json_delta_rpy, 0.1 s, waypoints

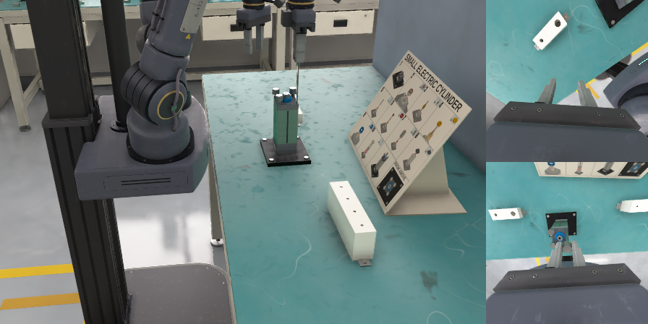R 413 -21 284, -1 -1 -100, 3 -100 1, 18. L 340 273 224, 0 0 -100, -71 -71 0, 43. Base. Camera 136 -1270 680, 9 87 -48, 99 -11 -1

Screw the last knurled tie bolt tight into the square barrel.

{"right": {"position": {"x": 0.1, "y": 0.0, "z": -40.0}, "rotation": {"roll": 0.5, "pitch": -0.6, "yaw": -0.5}, "grip": 0.00}, "left": {"position": {"x": 0.1, "y": 0.0, "z": -0.1}}, "base": {"forward": 0.4, "left": 0.7, "turn_left": 0.0}}
